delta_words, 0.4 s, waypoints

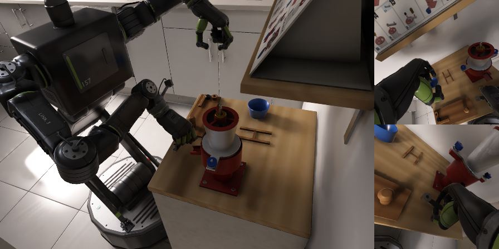R -75 640 604, 3 100 -2, 86 -4 -51, 4, tips 18 33 106, 18 59 108, 6 44 64, -10 41 57, -21 41 52. L 41 363 709, -7 98 -17, -93 0 36, 15, tips 17 -26 107, 17 -68 108, 6 -44 74, -10 -40 66, -21 -39 59. Base. Camera 686, -7 68 73, 99 10 0

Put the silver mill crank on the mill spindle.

R right 7 up 99 near 23 ccw 3 close 4t501504497i501493496m500502499r499501499l500500500 L right 0 open 1t500500500i500499500m500500500r500500500l500500500 B500500500
